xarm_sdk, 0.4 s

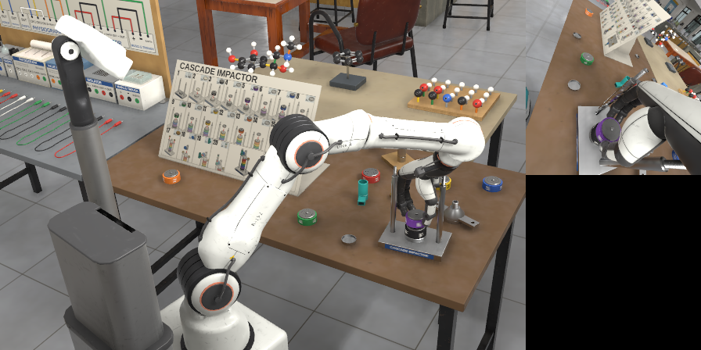R 645 -151 97, -3 -7 -100, 32 95 -7, 49, tips 21 31 176, 34 101 178, 9 101 178, -14 61 79, -31 60 72. Base. Camera -579 -875 1083, 59 62 -52, 69 -72 -7
arm.set_servo_cartesian([644.8, -150.6, 96.6, -176.0, -0.2, 161.3])
arm.set_gripper_position(303)
arm.move_thumb(20.8, 31.0, 176.2)
arm.move_index(33.7, 101.2, 178.3)
arm.move_middle(9.0, 100.7, 177.8)
arm.move_ring(-14.3, 61.1, 79.4)
arm.move_little(-31.2, 59.7, 71.9)
base.move(0.0, 0.0, 0.0)

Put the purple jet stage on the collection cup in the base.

arm.set_servo_cartesian([645.5, -149.7, 89.5, -176.0, -0.2, 161.3])
arm.set_gripper_position(213)
arm.move_thumb(22.1, 44.3, 174.5)
arm.move_index(32.7, 93.6, 177.0)
arm.move_middle(8.9, 95.3, 176.5)
arm.move_ring(-14.5, 61.5, 79.0)
arm.move_little(-30.5, 59.1, 72.7)
base.move(0.0, 0.2, 0.0)
